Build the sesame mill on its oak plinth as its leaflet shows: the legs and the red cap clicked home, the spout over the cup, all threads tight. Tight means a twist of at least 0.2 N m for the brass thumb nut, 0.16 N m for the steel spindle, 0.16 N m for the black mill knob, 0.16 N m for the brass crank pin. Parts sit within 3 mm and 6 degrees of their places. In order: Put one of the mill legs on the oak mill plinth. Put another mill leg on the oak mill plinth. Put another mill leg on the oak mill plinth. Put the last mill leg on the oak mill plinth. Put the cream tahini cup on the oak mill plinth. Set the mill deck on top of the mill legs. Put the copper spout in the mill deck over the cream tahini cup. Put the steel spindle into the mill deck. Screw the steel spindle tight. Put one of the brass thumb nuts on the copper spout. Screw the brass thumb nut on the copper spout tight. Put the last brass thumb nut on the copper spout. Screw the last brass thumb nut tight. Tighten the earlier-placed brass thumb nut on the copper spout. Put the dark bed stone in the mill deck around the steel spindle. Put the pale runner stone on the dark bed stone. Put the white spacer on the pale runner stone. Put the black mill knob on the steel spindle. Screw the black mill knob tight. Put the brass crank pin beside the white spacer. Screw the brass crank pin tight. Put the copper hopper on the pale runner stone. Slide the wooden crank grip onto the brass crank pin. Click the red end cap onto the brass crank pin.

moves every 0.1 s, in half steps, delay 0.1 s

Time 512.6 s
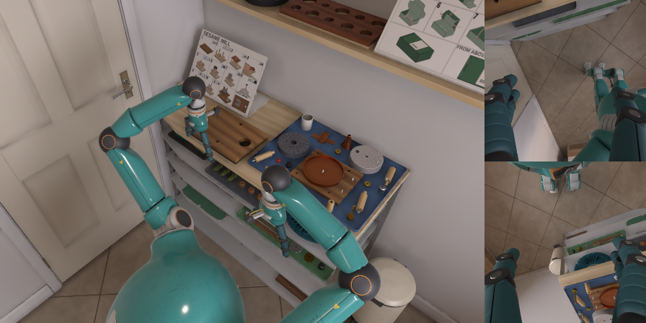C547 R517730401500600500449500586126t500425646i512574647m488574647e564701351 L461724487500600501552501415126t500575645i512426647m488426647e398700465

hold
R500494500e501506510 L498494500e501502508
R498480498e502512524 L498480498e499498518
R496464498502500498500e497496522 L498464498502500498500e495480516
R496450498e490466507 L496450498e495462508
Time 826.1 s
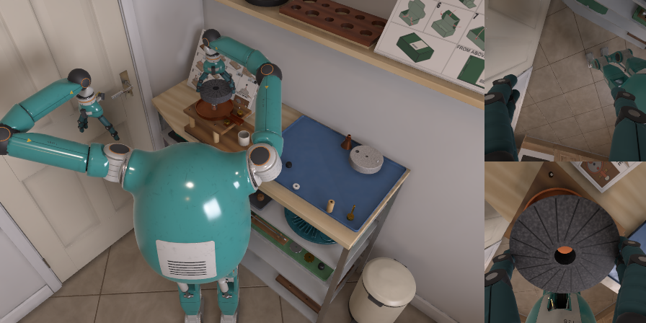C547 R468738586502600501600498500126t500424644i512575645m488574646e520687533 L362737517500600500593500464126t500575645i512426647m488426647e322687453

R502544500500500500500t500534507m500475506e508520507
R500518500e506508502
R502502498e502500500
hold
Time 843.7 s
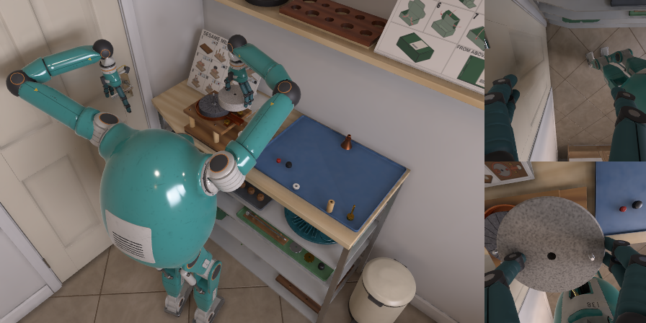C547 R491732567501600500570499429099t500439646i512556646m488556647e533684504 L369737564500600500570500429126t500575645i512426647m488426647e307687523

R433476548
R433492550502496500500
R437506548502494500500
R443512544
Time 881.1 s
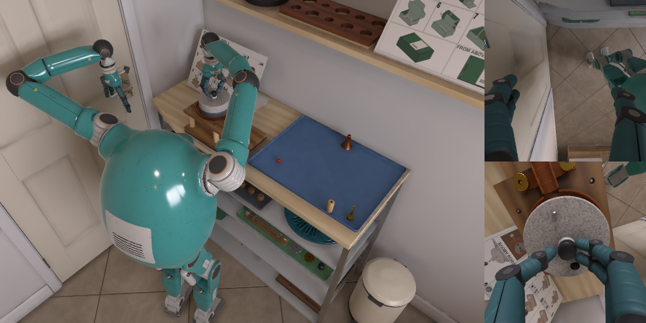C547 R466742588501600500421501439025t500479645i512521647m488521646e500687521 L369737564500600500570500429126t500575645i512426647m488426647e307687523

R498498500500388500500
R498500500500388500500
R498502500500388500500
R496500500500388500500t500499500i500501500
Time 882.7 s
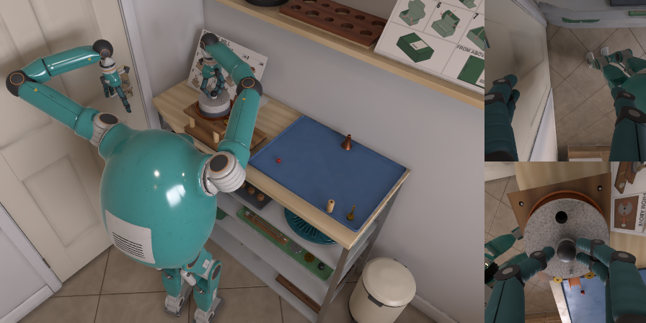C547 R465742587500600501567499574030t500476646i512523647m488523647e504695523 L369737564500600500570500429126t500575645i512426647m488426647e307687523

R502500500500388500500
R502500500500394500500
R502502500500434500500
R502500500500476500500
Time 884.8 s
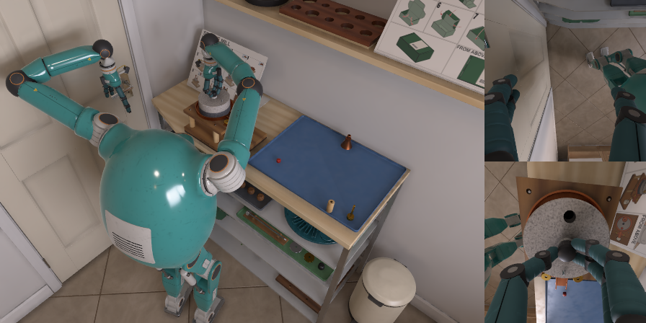C547 R465743587501600501564499577016t500483645i512516646m488517647e504695523 L369737564500600500570500429126t500575645i512426647m488426647e307687523

R498500502500616502500
R498500504500616502500
R498500504500618500500
R498500504500616500500
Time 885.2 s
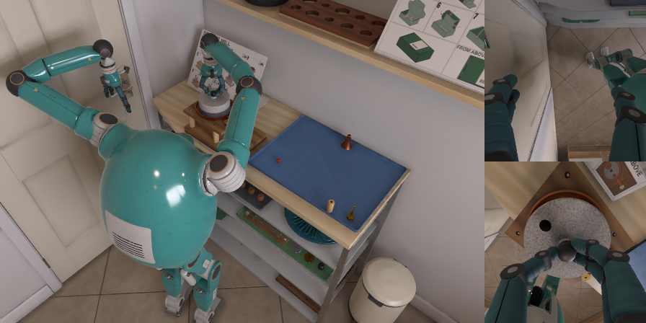C547 R465743587500600501600500502016t500484645i512516646m488517647e503694523 L370737564500600500570500429126t500575645i512426647m488426647e307687523

R500500504500616500500
R500500504500616500500
R500500504500616500500e496484496
R500500504500618500500
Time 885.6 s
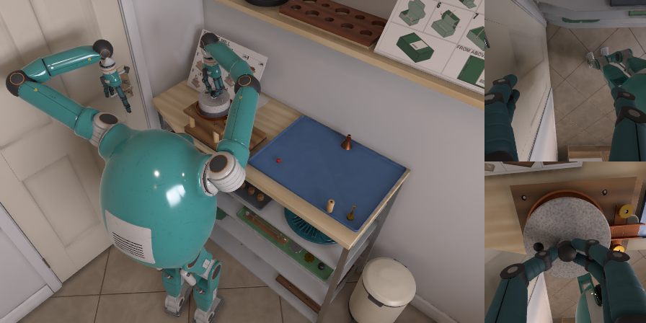C547 R465743588501600500567499426016t500484645i512516646m488517647e502692523 L369737564500600500570500429126t500575645i512426647m488426647e307687523

R502500502502618500500
R502500502502616500500
R502500502500616502500
R502500502500616500500
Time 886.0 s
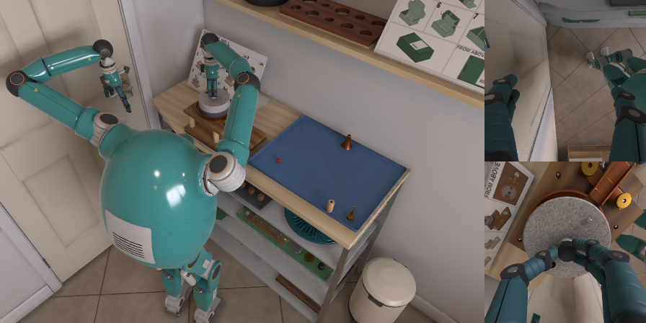C547 R466743588501600500487500401016t500484645i512516646m488517647e501689522 L369737564500600500570500429126t500575645i512426647m488426647e307687523

R502500502500616500500
R502500500500616500500
R502500500502616500500
R502500500500618500500
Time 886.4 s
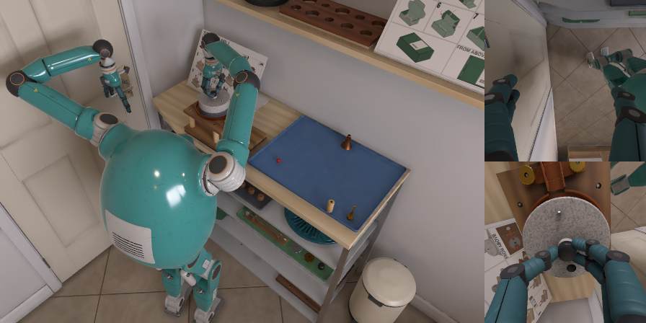C547 R466743588500600500417500445016t500484645i512516646m488517647e501687522 L369737564500600500570500429126t500575645i512426647m488426647e307687523

R502500500500618500500
R500500500500616500500
R500500498500616500500
R500500498500610500500
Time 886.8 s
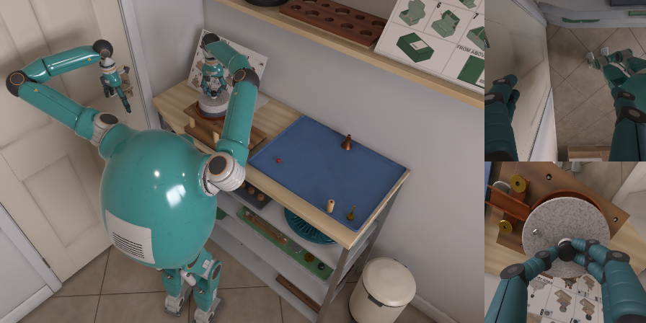C547 R466743587500600500404500527016t500484645i512516646m488516647e500684520 L369737564500600500570500429126t500575645i512426647m488426647e307687523

R500500500500570498500
hold
R500500502500504500500
hold
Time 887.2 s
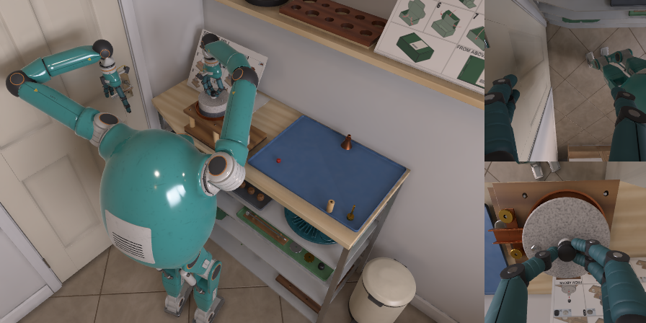C547 R466743587501600501423500564016t500484645i512516646m488516647e499682520 L369737564500600500570500429126t500575645i512426647m488426647e307687523

Rt500522490i500483493m500482493
R500500500500494500500t500508497i500494498m500494498
R500500502500488500500t500499500i500501500m500501500
R502500502500476500500t500498500i500502500m500502500
R502500502500460500500t500497500i500503500m500503500
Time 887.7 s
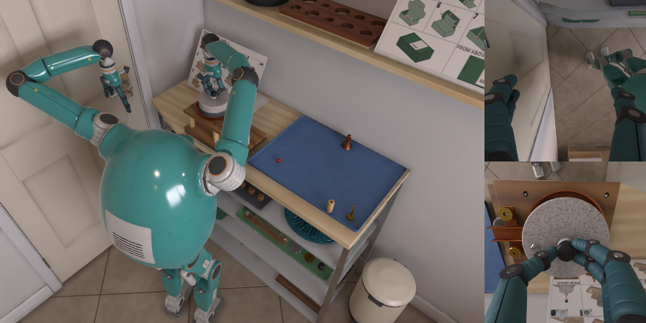C547 R466743587500600501420500560019t500481646i512518647m488517647e500682520 L369737564500600500570500429126t500575645i512426647m488426647e307687523

R502502502500432500500t500497500i500504500m500504500
R500502502500404500500t500495500i500504500m500505500
R500502502500392498500t500497500
R498500502500388498500m500502500
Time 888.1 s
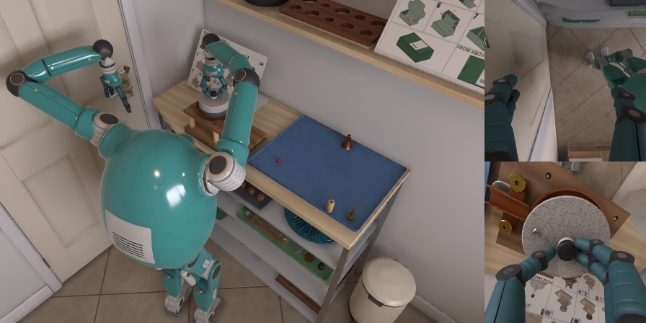C547 R466743588500600501400500507028t500477646i512522647m488522647e501684520 L369737564500600500570500429126t500575645i512426647m488426647e307687523

R498502502500388500500
R498500502500388500500
R498500502500388500500
R498500500500388500500e496506502
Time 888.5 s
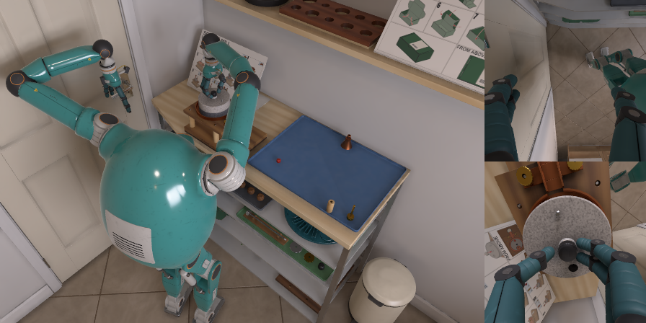C547 R466743588500600501427501432030t500476646i512523647m488523647e501688522 L369737564500600500570500429126t500575645i512426647m488426647e307687523

R498500500500390500500
R496500500500390500500
R496504500500388500500
R498500500502388500500
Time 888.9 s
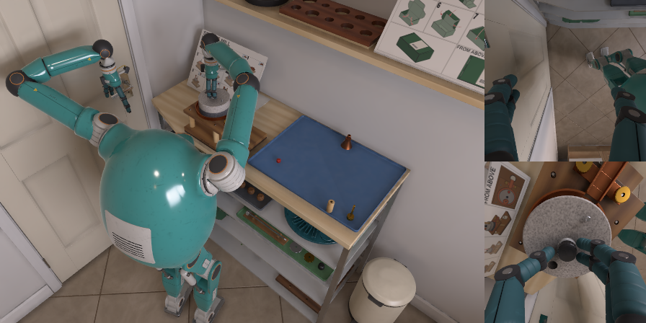C547 R465743588500600500500500400030t500476646i512523647m488523647e501689522 L369737564500600500570500429126t500575645i512426647m488426647e307687523

R500498500502388500500
R498500498500388498500
R498500498500388498500
R498500498500396500500
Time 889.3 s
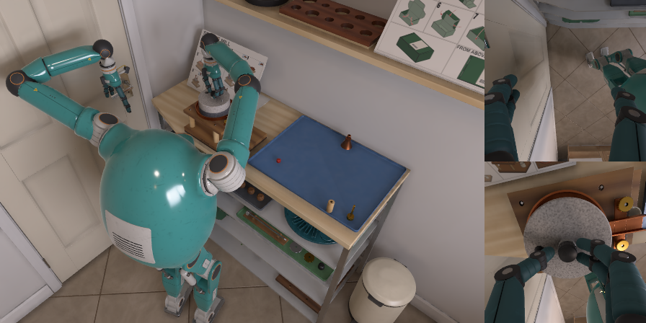C547 R465743588501600501574500432030t500476646i512523647m488523647e502692523 L369737564500600500570500429126t500575645i512426647m488426647e307687523

R500500498500434500500
R500500500500476500500
hold
hold
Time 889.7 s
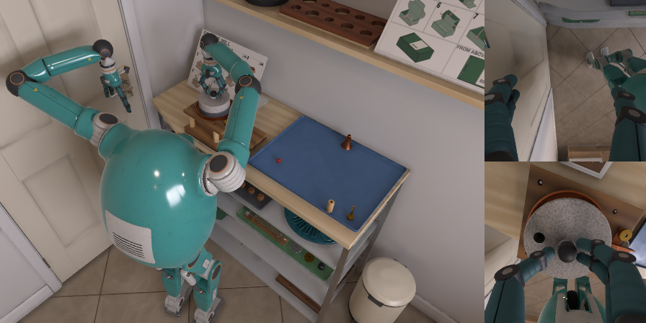C547 R465743588501600501594500466030t500476646i512523647m488523647e502693523 L369737564500600500570500429126t500575645i512426647m488426647e307687523

R500500500500500500500t500505500i500495500m500495500
Rm500494500
R500500498t500505500i500495500
Rt500505500i500494500m500499500
Rt500501500i500498500
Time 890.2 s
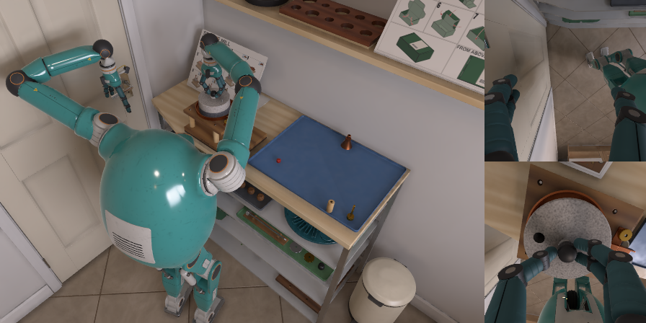C547 R465743588501600501594500466022t500481646i512519647m488520647e502693523 L369737564500600500570500429126t500575645i512426647m488426647e307687523

Rt500511496i500492497m500490497
Rt500520490i500484493m500481493
Rt500521490
R500500500500508500500i500484493m500482493
R500500502500548500500t500520491i500484494
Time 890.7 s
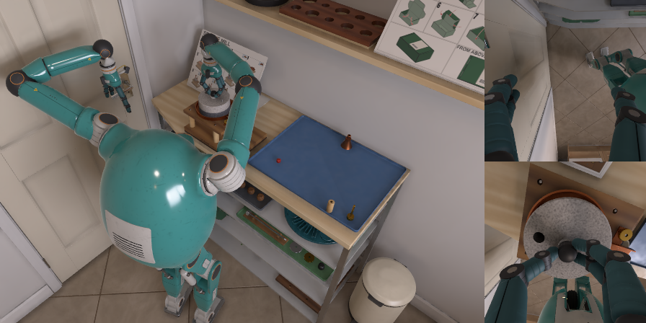C547 R465743587501600501594500466017t500483645i512517646m488518647e502693523 L369737564500600500570500429126t500575645i512426647m488426647e307687523

R500500502500590500500
R500500502500610500500
R502500502500614500500
R502500502500616500500t500521490i500483494m500481493
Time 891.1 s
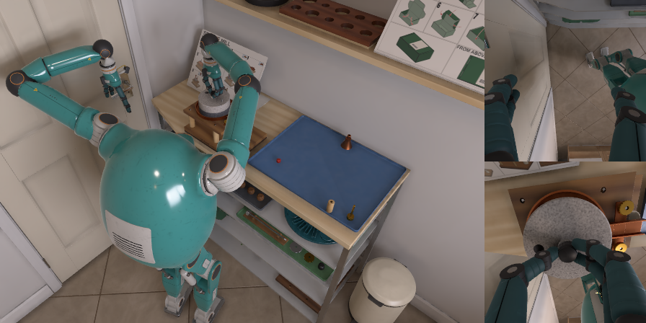C547 R465743588501600500563500422017t500484645i512517646m488518647e502692523 L370737564500600500570500429126t500575645i512426647m488426647e307687523

R502500500500616500500
R502500500500616500500t500524488i500481492m500479491
R502500500500610500500t500526486i500479491m500477490e498482496
R500500500502582500500t500528485i500478490
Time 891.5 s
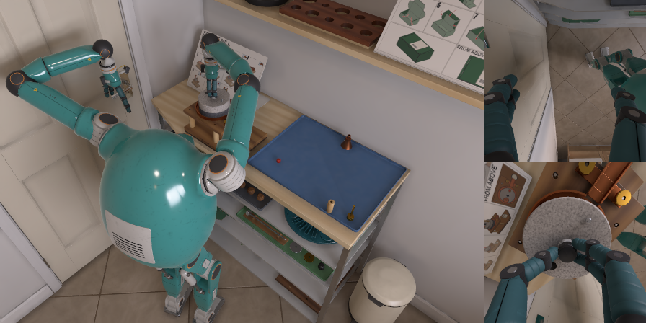C547 R466743588501600500483500402016t500484645i512517646m488517647e501690522 L369737564500600500570500429126t500575645i512426647m488426647e307687523

R500500500502552500500t500525487i500480492m500478491
R500498500500536500500t500521491i500484494m500482493
R498500500500534500500t500523489i500482493m500480492
R498500500500532500500t500519491i500485494m500483493
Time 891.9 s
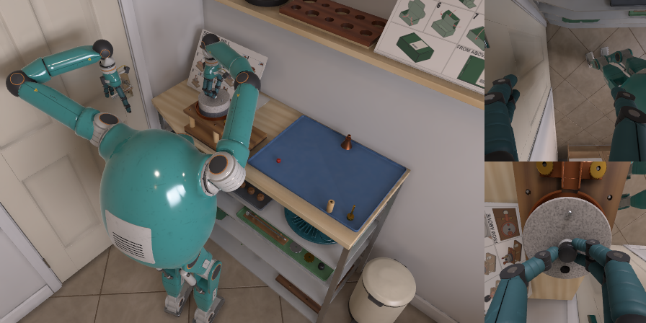C547 R466743588501600500440501420016t500484645i512517646m488517647e501688522 L370737564500600500570500429126t500575645i512426647m488426647e307687523

R500500500500532500500t500522489i500483493m500481492
R500500502500532500500t500525487i500481492m500478491
R498500502500534500500t500528486i500479491m500476490
R498500502500534500500
